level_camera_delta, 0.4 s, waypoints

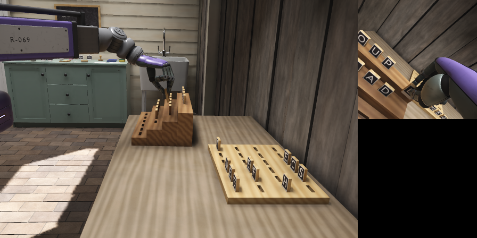R -41 192 991, 31 95 -8, 95 -30 8, 4, tips 16 40 122, 22 60 122, 3 57 124, -9 31 78, -18 32 70. Base. Camera 382, 1 29 96, 100 -3 0

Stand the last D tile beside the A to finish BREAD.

R456558539499499498496t500511496i499496499m501494497r500500499l500500501 B500500500
